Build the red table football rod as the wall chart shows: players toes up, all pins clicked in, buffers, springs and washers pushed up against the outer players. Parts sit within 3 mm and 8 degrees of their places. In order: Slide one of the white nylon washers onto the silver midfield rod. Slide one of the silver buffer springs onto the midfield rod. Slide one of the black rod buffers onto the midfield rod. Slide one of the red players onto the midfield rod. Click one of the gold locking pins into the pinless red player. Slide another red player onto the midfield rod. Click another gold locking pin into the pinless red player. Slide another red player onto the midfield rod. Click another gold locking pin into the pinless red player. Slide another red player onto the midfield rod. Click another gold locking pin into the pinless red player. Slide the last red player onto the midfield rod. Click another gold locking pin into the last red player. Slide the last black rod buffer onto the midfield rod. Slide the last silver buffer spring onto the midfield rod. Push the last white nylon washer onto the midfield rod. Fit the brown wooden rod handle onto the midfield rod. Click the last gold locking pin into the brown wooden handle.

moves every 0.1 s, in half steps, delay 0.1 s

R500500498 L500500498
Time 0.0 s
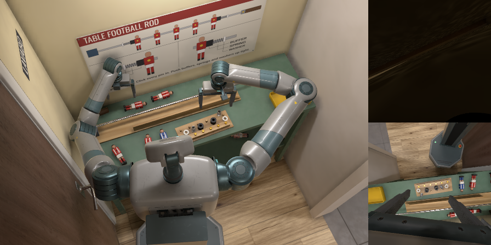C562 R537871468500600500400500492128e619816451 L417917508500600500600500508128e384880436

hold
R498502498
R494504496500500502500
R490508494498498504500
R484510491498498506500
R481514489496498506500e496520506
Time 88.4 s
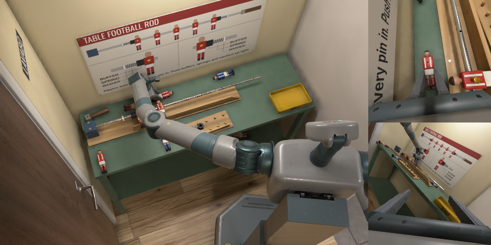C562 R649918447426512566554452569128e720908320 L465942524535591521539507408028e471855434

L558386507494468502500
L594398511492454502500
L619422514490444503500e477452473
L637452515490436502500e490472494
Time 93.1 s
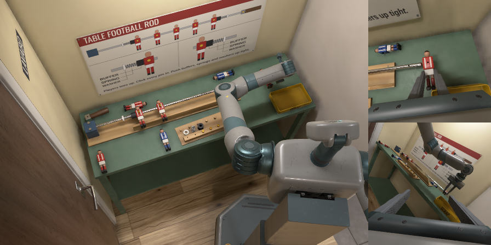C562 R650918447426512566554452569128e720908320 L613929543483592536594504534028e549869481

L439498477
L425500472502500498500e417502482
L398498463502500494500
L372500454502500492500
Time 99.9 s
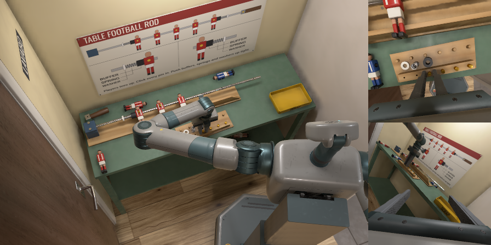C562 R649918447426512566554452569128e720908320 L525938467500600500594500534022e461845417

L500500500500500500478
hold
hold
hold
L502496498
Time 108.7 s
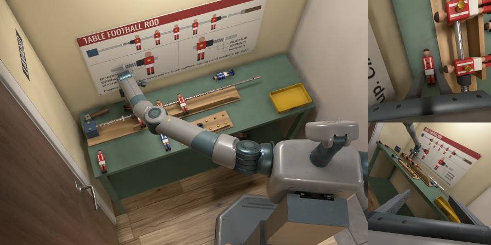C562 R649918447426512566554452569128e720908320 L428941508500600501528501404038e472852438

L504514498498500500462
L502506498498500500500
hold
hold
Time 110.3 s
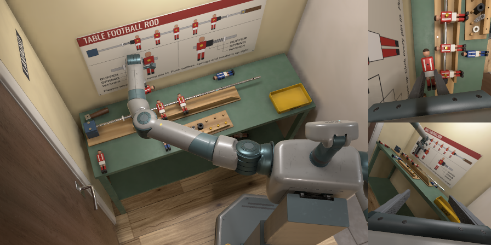C562 R649918447426512566554452569128e719908320 L445907509499600500548501412027e462836425

L670492506500460498500
L672496507500462498500
L674498509500462498500e516512533
L674498511500460498500
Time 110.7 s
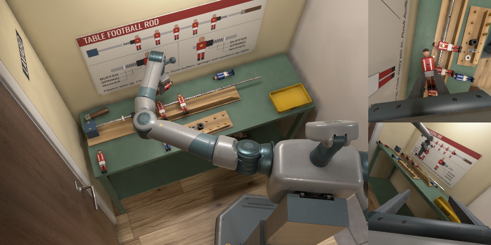C562 R649918447426512566554452569128e719909320 L471905510499600500565501424027e463837426

L674498513498460498500
L672500513498460498500
L671500517498460498500
L669498520500460498500
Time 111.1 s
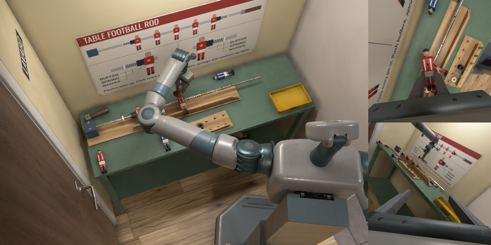C562 R649918447426512566554452569128e719908320 L499905512499600500580500440027e467840434

L667498526500460498500e564528587
L665498530500460498500e574528592
L665498534500460498500e583526596
L664498538500460500500e595526599
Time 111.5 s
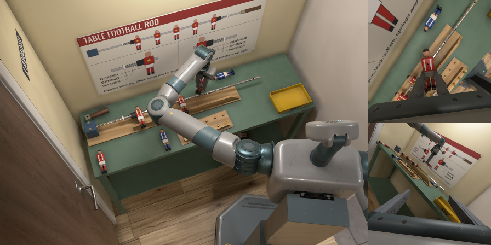C562 R649918447426512566554452569128e719908320 L525905516500600499592500460027e477845448

L664496542500460500500e603522597
L662498544500460500500
L662498546500460498500
L662498548502460498500
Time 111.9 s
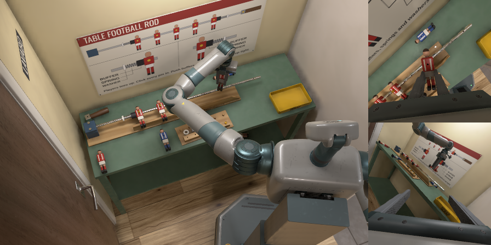C562 R649918447426512566554452569128e719908320 L551905523500600499598500481027e493849464

L662498548502460500500
L662498550502460500500
L660498550502460500500
L660502548500460500500
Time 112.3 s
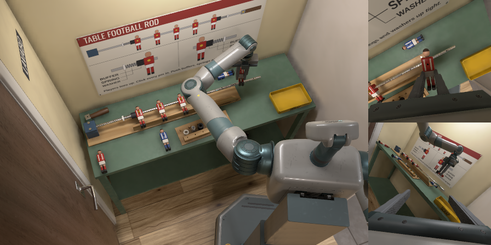C562 R649918447426512566554452569128e719908320 L577905531500600499600500504027e514852477

L658512546502462500500e652498550
L648538541502468500500e646506535
L632568537502474500500e635518521
L599598527502480498500e608536507
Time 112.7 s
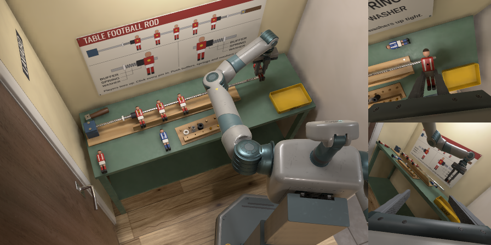C562 R650918447426512566554452569128e719908320 L602907539500600498597500525027e539852486

L565616517
L532610508
L512590503502498500500
L502558500
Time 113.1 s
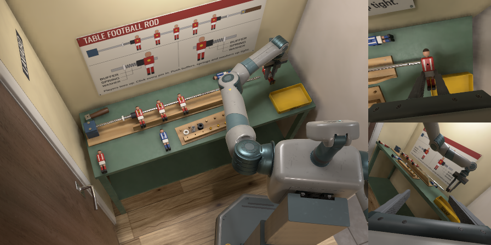C562 R650918447426512566554452569128e719908320 L616925543501600498594500533027e555860485

hold
hold
hold
hold
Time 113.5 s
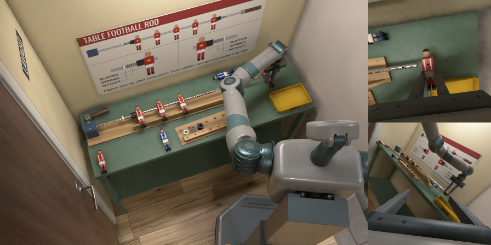C562 R650918447426512566554452569128e719908320 L616931543500600499594500533027e556862485

hold
hold
hold
L496500498
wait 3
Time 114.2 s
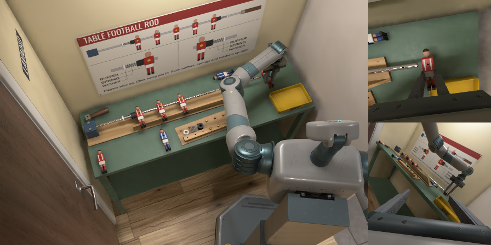C562 R650918447426512566554452569128e719908320 L616931543500600499594500533027e555862484

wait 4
L490498496
L482496491
L475498489
L467498486500498500500
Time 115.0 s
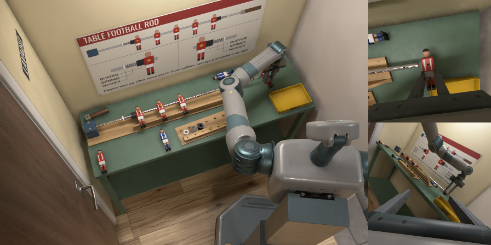C562 R650918447426512566554452569128e719908320 L614931543500600499594500533027e553862484

L449498479
L423498470
L392500459e385510474
L364500449e360506463
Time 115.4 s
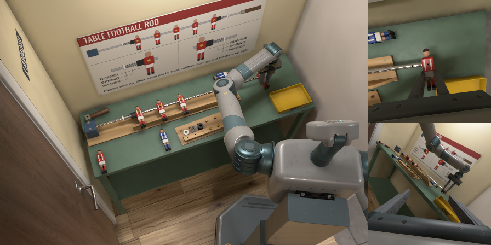C562 R650918447426512566554452569128e719908320 L608931540500600499594500534027e546864483

L349500444
L343498440
L341498440
L341498440
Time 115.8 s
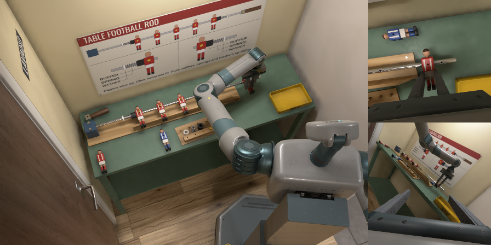C562 R649918447426512566554452569128e719908320 L585931532500600500594500534027e522865476

L341500440
L341500440e370476417
L341498440
L345498440
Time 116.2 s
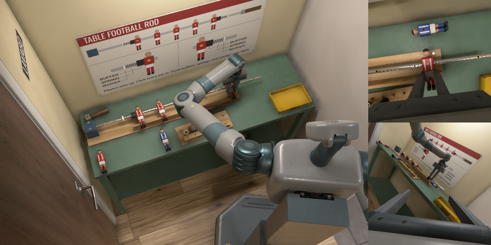C562 R649918447426512566554452569128e719908320 L560931523501600499594500534027e500864463

L358498447
L378498454
L408498465
L433498473
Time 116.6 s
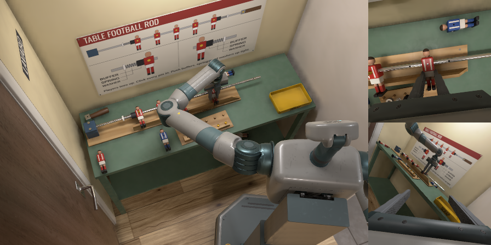C562 R649918447426512566554452569128e719909320 L537931515501600499594500534027e483859450

L455500480
L469498486
L480498491
hold
